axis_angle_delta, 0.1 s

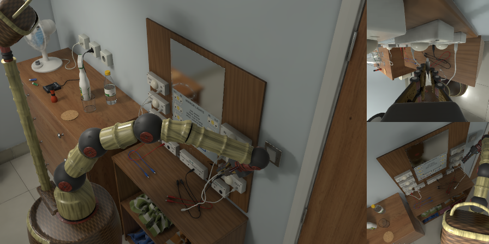R 584 -327 328, 4 66 -75, 2 -75 -66, 11. Base. Camera -300 -1181 1513, 49 63 -60, 79 -62 0

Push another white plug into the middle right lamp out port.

position: 1.9 -2.3 -0.8; rotation: -0.77 -0.21 -0.60 0.6; gripper: 0.0
base: 0.0 0.0 0.0
